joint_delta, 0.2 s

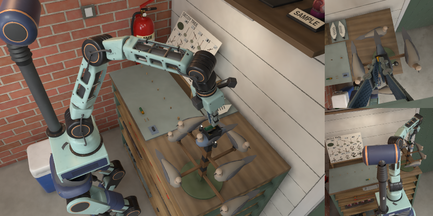R joints 5 20 -52 74 31 84 -59, 463 -314 400, 31 2 -95, 6 -100 0, 5. Torso joints 328. Base. Camera 35 -785 1092, 30 63 -72, 90 -43 0

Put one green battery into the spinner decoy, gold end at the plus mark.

R495498502524498479494502 B500500500
